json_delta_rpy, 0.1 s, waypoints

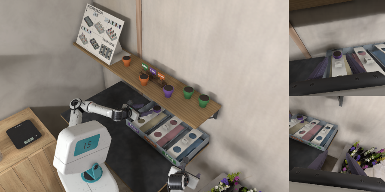R 483 -251 1059, 65 28 -71, 39 -92 0, 77. L 586 275 1024, 90 13 -42, 15 -99 0, 76. Base. Camera -77 -660 2153, 43 61 -66, 82 -57 -1

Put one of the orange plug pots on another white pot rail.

{"right": {"position": {"x": 0.7, "y": 0.2, "z": -0.4}}, "left": {"position": {"x": -59.5, "y": -4.4, "z": 69.4}, "rotation": {"roll": -0.1, "pitch": 0.7, "yaw": -0.2}, "grip": 0.64}, "base": {"forward": -0.4, "left": 0.0, "turn_left": 0.0}}
